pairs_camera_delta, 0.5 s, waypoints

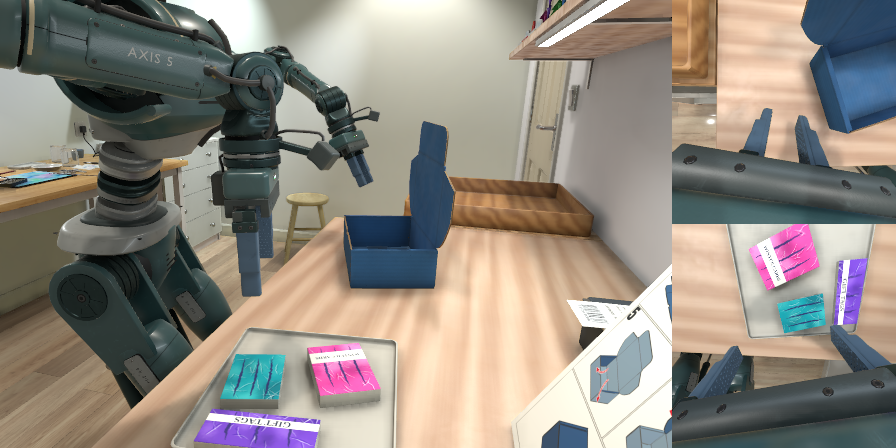R -93 49 546, 1 96 27, 3 27 -96, 110. L 71 -109 1123, 40 91 7, -45 26 -85, 30. Base. Camera 345, 2 -96 -28

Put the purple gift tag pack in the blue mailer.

R: position x=-5 y=+2 z=-6 rotation rx=-0.3 ry=-0.3 rz=+1.2 | L: position x=+1 y=+1 z=+0 | base forward=+0 left=+0 turn_left=+0.0
